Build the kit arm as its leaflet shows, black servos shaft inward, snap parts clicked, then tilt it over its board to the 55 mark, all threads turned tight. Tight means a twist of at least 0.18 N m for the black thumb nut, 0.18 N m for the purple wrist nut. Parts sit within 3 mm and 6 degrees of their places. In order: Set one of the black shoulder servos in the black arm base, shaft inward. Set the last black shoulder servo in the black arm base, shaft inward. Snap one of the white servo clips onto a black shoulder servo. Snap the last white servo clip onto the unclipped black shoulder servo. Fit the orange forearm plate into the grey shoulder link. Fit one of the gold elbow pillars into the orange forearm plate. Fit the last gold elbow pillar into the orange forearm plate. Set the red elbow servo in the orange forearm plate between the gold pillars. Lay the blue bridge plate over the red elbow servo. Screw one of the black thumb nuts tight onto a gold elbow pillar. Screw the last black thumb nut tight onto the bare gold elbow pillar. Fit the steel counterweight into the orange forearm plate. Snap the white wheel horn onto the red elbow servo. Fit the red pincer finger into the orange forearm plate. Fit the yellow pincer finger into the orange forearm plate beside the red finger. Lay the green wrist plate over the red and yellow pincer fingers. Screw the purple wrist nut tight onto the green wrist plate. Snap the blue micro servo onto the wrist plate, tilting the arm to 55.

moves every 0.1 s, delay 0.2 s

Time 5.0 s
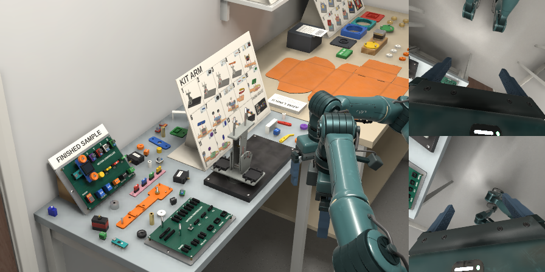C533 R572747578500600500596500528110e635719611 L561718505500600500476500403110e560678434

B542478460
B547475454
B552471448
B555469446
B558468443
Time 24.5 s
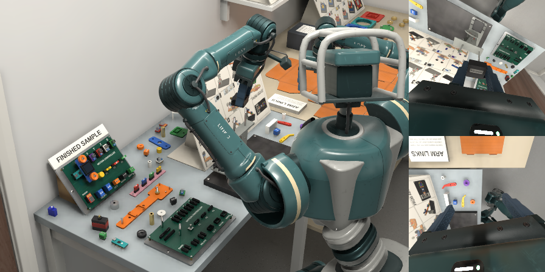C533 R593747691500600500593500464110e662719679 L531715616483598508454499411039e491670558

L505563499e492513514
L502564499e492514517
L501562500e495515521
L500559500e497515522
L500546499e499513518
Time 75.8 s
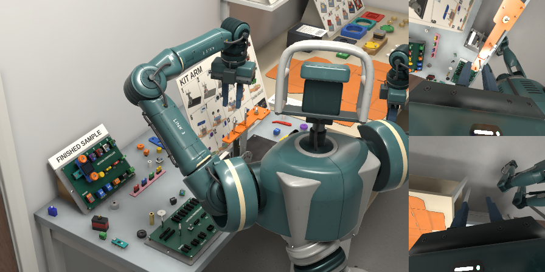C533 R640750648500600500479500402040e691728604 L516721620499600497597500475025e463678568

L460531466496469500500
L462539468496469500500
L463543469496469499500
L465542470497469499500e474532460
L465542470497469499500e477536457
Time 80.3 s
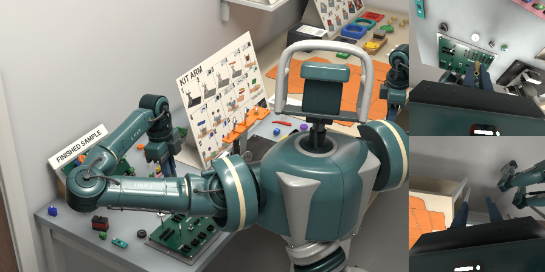C533 R640750648500600500479500402040e691728604 L483753589518598490547501588011e436710534

L537461527500510500500
L537461527500510500500
L538462527500510499500
L537463526501509499500e532470535
L535463525501509500500
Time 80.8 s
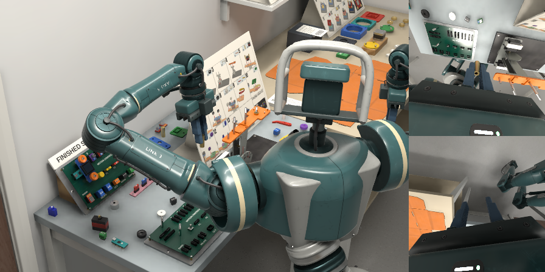C533 R640750648500600500479500402040e691728604 L503732604515598486563501578011e448690559

L533465523500509500500
L525474518500507499500
L517484513500504499500
L508494506500502500500
L502502502
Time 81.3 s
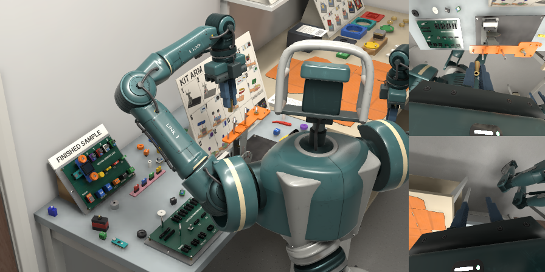C533 R640750648500600500479500402040e691728604 L519714616514598484574500567011e464680573

hold
L499502500
hold
hold
hold
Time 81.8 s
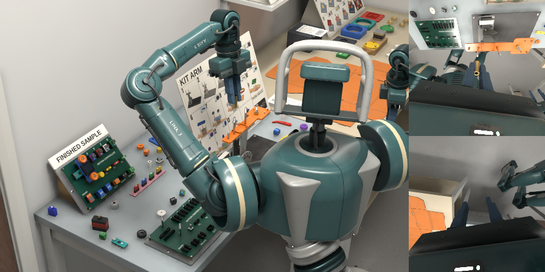C533 R640750648500600500479500402040e691728604 L521714617513598484575501566011e464680574

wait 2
L500508500501500500500
L500515499
L500516499
L501513500
L501509500
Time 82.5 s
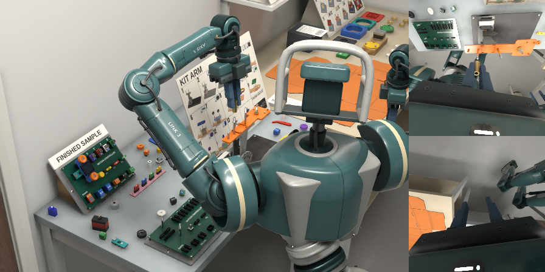C533 R640750648500600500479500402040e691728604 L521719617513598485575500566011e462682574

L500506500
L499505500
L500505500
L500504500
hold
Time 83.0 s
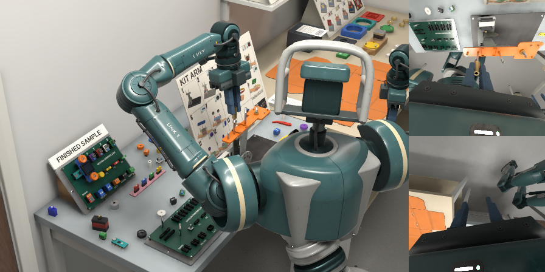C533 R640750648500600500479500402040e691728604 L521723617513598485575500566011e461683574

L500500500
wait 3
L500508500
L500516500
L500520500
L500519500
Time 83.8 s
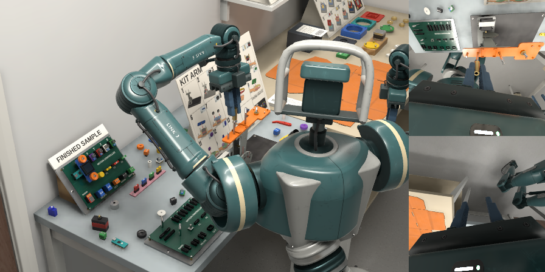C533 R640750648500600500479500402040e691728604 L521726617513598485575500566011e460684574

L500517500
L500515500e498502500
L499511500
L500507500
L500504500
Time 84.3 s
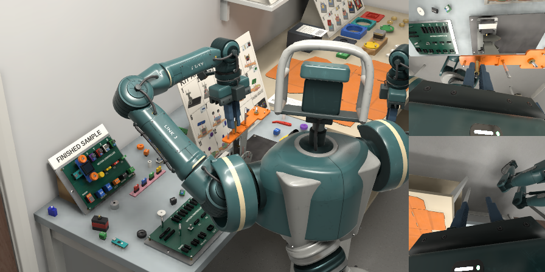C533 R640750648500600500479500402040e691728604 L521735617513598485575500566011e459687575

hold
hold
R500500500 L500497500
L500491500
L500485500
L500483500
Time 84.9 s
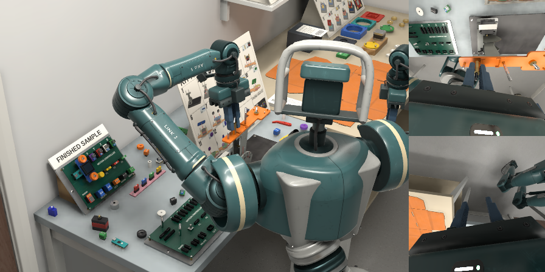C533 R640750648500600500479500402040e691728604 L521734617513598485575500566011e459686575

L500483500
L500483500
L501483500
L501484500
L500484500
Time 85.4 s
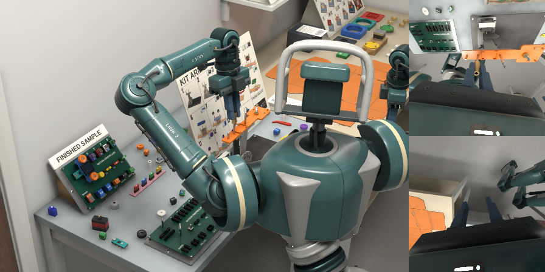C533 R640750648500600500479500402040e691728604 L521725617513598485575500567011e461683574

L500483500
L499481500
L499482501
L500489501499500500500
hold
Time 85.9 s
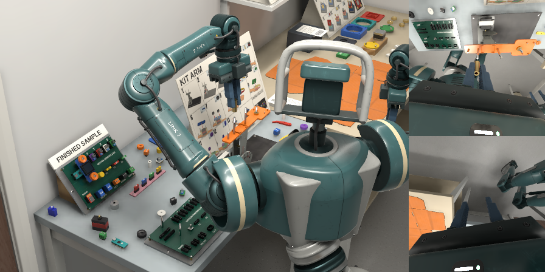C533 R640750647500600500479500402040e691728604 L521715617513598485575500566011e463681573

L500500500
hold
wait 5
L500507500
L500514499
L500515499
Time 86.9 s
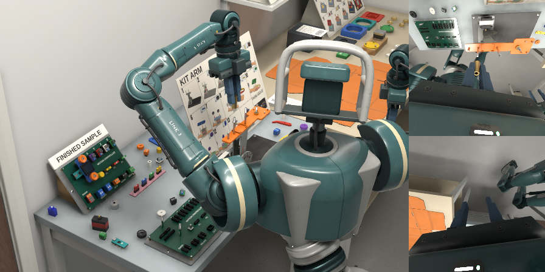C533 R640750648500600500479500402040e691728604 L521715617513598484575500566011e463681574

L501511500501500500500
L500508500
L500506500
L500505500
L500505500
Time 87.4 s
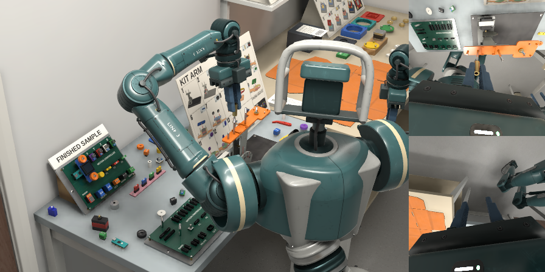C533 R640750648500600500479500402040e691728604 L521721617513598485575500566011e462683574

hold
hold
hold
L500508500
L500516500e498502500
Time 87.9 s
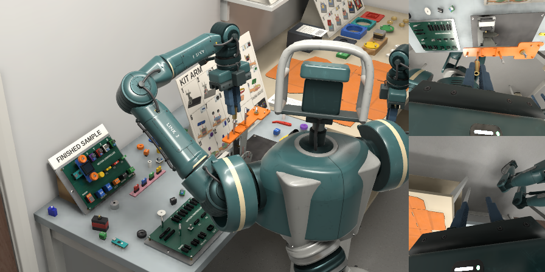C533 R640750648500600500479500402040e691728604 L521723617513598485575500566011e461683574

L500520500
L500519500
L500518500
L500515501
L500511500
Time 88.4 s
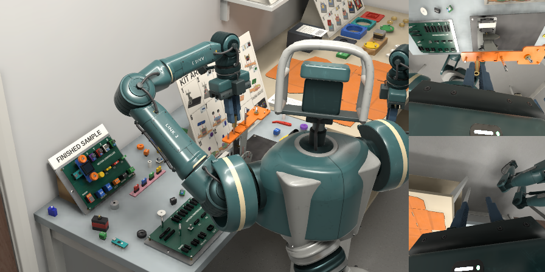C533 R640750647500600500479500402040e691728604 L521730617513598485575500566011e460685574

L500507500
L499504500
hold
hold
L500501500500500501510
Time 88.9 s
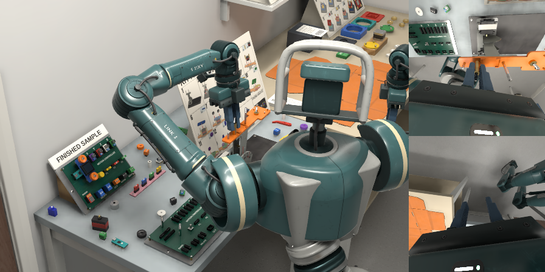C533 R640750647500600500479500402040e691728604 L521736617514598485575500566011e458687575

L500501500500500501509
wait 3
L500500500
hold
hold
L500488500
L498475500500501500505
